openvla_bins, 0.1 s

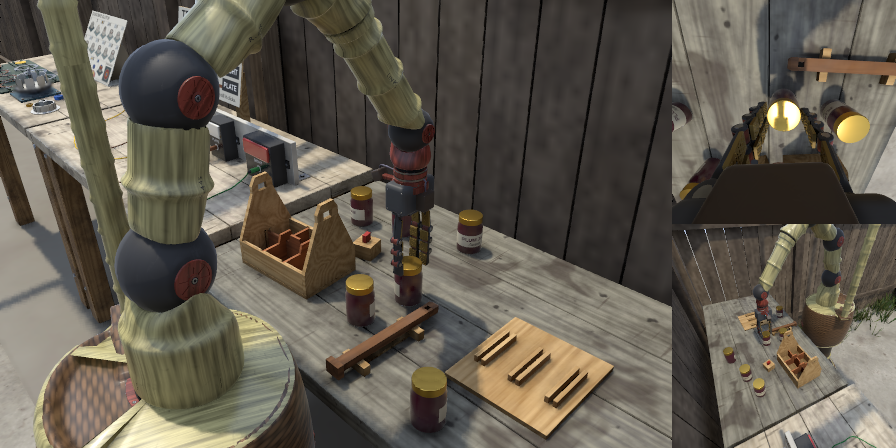R 148 72 1229, 5 88 48, -70 37 -61, 53. Camera 767, -5 -87 -49

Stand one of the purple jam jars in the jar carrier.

128 121 125 128 128 128 84
